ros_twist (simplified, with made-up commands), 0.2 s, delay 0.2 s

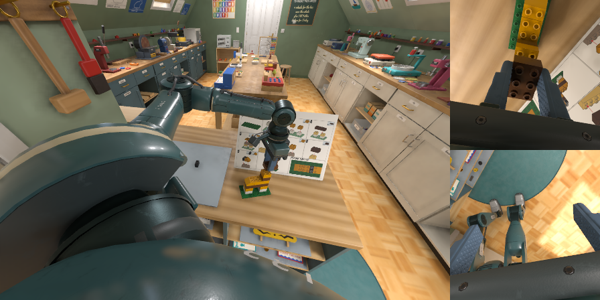R 379 -263 316, 0 0 -100, 0 -100 0, 110. L 457 260 164, 0 0 -100, 51 86 0, 30. Base. Head 50 41. Camera 83 65 575, 48 58 -66, 77 -64 0

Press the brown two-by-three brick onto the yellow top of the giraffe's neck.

right_twist: {linear: {x: 0.000, y: 0.000, z: 0.000}, angular: {x: 0.00, y: 0.00, z: 0.00}}
right_gripper: {position: 0.110}
left_twist: {linear: {x: 0.003, y: 0.000, z: -0.001}, angular: {x: 0.00, y: 0.00, z: 0.00}}
left_gripper: {position: 0.000}
cmd_vel: {linear: {x: 0.000, y: 0.000}, angular: {z: 0.00}}
head: {pan: 0.00, tilt: 0.00}
